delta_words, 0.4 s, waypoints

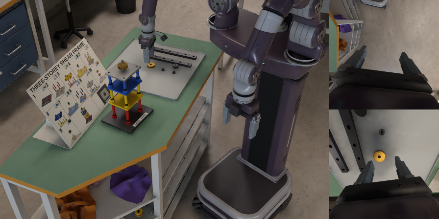R -101 1182 1800, 0 100 -1, -27 -1 -96, 60. L 227 956 1032, 0 100 0, 71 0 -70, 94. Base. Camera 2031, -1 65 76, 100 2 0

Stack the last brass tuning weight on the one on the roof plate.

R right 4 down 12 away 15 tipaway 1 L right 0 tipaway 0 B500500500
